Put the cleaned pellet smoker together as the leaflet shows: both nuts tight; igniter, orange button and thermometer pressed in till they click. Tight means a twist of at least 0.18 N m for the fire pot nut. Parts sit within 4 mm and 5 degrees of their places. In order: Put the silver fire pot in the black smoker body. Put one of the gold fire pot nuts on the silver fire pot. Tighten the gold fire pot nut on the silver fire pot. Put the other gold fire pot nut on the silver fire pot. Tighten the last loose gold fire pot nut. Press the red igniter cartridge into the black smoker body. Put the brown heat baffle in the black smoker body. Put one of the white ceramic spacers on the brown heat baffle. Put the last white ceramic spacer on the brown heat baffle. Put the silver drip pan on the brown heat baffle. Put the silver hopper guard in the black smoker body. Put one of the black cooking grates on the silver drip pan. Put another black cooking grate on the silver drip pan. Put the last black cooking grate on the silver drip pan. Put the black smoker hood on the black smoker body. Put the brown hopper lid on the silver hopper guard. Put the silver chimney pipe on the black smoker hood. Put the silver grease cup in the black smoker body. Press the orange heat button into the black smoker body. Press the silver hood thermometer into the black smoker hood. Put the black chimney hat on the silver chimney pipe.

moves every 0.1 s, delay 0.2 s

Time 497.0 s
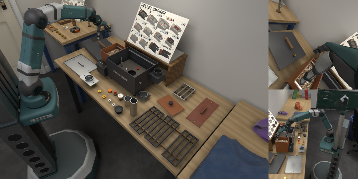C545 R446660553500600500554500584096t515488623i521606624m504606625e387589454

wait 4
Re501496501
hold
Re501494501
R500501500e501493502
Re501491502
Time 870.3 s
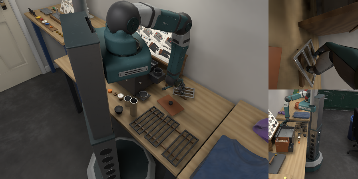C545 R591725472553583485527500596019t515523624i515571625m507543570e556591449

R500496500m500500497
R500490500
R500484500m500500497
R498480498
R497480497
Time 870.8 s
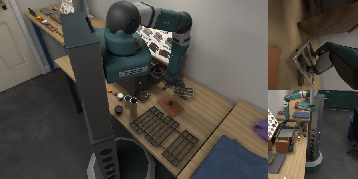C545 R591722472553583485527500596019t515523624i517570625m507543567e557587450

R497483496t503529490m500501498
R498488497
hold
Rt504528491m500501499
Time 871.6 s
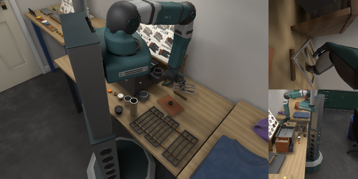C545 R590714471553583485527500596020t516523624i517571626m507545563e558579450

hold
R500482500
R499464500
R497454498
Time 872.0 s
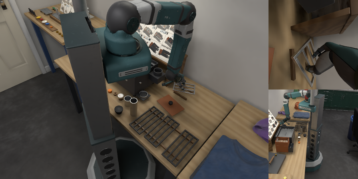C545 R590713471553584485527500596020t517523624i517571626m507545563e558576451

R495450496
R490449493
R485451490500500501500
R482452488
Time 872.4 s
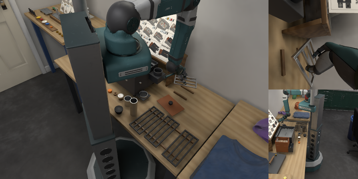C545 R588692470553583485527500596020t517523624i517571626m507545563e558555451

R480454487501500501500
R474457491501499501500
R469461497500496501500
R463468505500493501500
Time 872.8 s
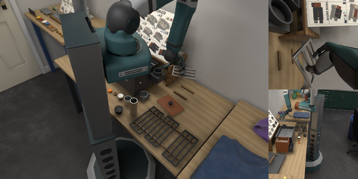C545 R579672465552584486527499596020t517523624i517571626m507545563e554535450

R458475512500490501500
R456483518500488501500
R455488522500487501500
R454492524500486501500
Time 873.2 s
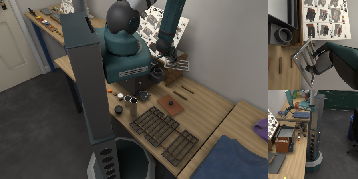C545 R565660468552585492517499599020t517523624i517571626m507545563e545526453

R454496526500485501500
R454499528500485500500
R455500530501485501500
R455501531501485501500
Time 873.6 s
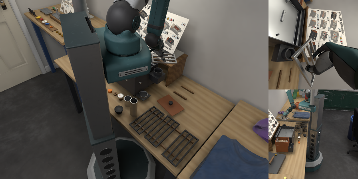C545 R546656478552586502496500600020t517523624i517571626m507545563e531522461

R455502530500485501500
R454504530500485501500
R455504531500486501500
R455504531500487501500
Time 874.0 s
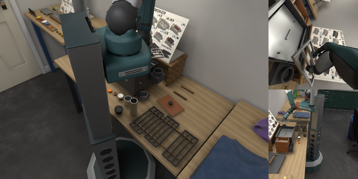C545 R527656491549586514474499597020t517523624i517571626m507545563e516522469

R455505531500488501500
R455506531500489501500
R456507531500489501500
R456508531500490501500
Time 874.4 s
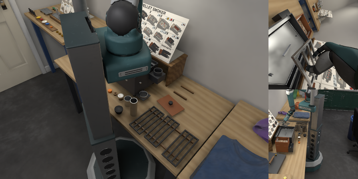C545 R506659507544586524454499589020t517523624i517571626m507545563e498524473

R457509532500491501500
R458511532500492501500
R459513532500492501500
R460514532500493501500
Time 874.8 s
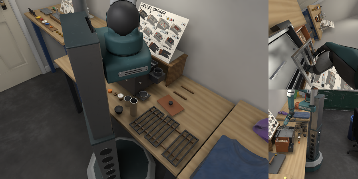C545 R489663521540587529442499581020t517523624i517571626m507545563e487529476

R461515532500494501500
R462515531500495501500
R465516528500495501500
R474516520500497501500
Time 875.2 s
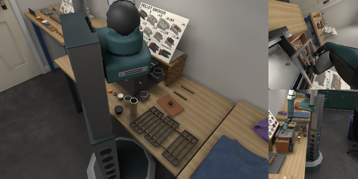C545 R474669534536588532434499575020t517523624i517571626m507545563e480535478

R484514511500498501500
R493508504
hold
hold
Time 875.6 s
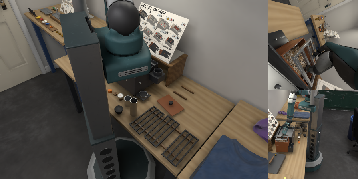C545 R463676544533588533431499572020t517523624i517571626m507545563e474545480

R499499499
hold
hold
hold
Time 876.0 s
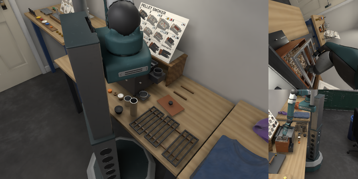C545 R463677544533588534430499572020t517523624i517571626m507545563e474545480

R500501500
R500503500501500500500
R500505500
R500505500
R500504500
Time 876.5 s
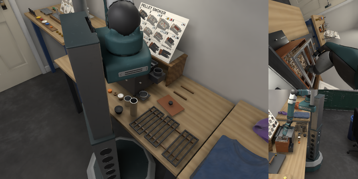C545 R462678544533588534430498572020t517523624i517571626m507545563e474546480

R500504500
R500505500
R500505499
R500505499
